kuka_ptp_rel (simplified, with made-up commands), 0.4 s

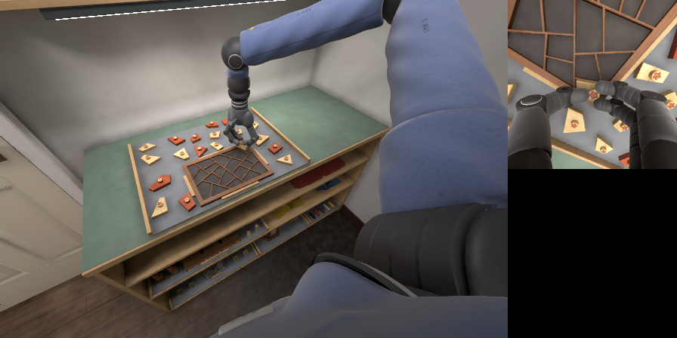R joints 118 47 -128 110 -69 11 116, 727 -343 893, 1 0 -100, 85 53 1, 7, tips 0 -17 159, 15 13 160, -15 13 160. Torso joints 619. Base. Camera 125 -49 1435, 59 -35 -73, -51 -86 0

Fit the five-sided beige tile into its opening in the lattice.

PTP_REL {A1 -0.41, A2 0.67, A3 -0.20, A4 -0.09, A5 0.11, A6 -0.40, A7 1.09}
GRIP(3.8)
